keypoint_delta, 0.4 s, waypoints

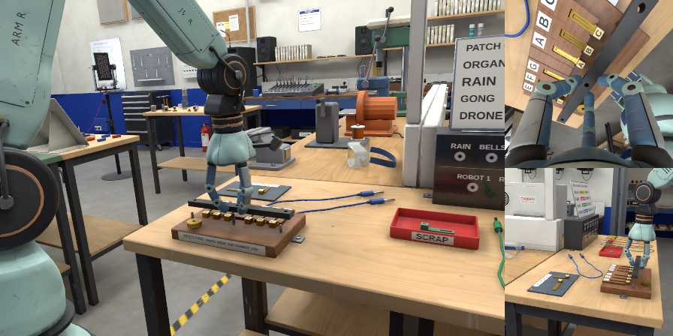R -49 255 705, 2 100 3, -45 3 -89, 27, tips 0 -20 148, 19 13 148, -19 12 149. Base. Camera 332, -2 25 97, 100 6 0

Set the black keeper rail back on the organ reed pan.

R491504507492500489504500515t500507498i498496499m504493498 B500500501
